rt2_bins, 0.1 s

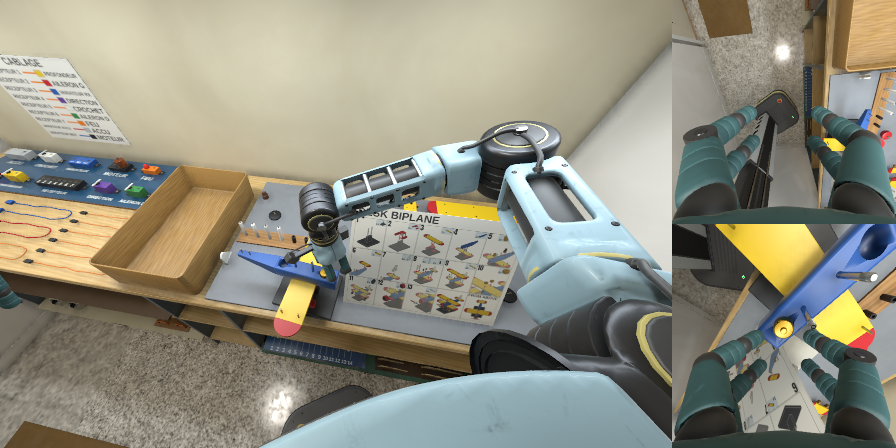R 407 -119 186, 3 -9 -99, 99 15 2, 40, tips 19 -28 131, 19 28 131, -19 27 131, -19 -28 131. L 361 357 414, 0 0 -100, 81 -59 0, 56, tips 19 36 131, 19 -36 131, -19 -36 131, -19 36 131. Base. Head -21 50. Camera 126 -26 704, 59 -23 -77, -35 -94 0

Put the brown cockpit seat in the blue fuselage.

0 128 128 143 128 128 128 164 128 128 128 128 128 128 128 128 128 128 128 128 128 128 128 128 128 128 125 128 128 128 128 128 128 128 128 128 128 128 128 128 128 128 128 128
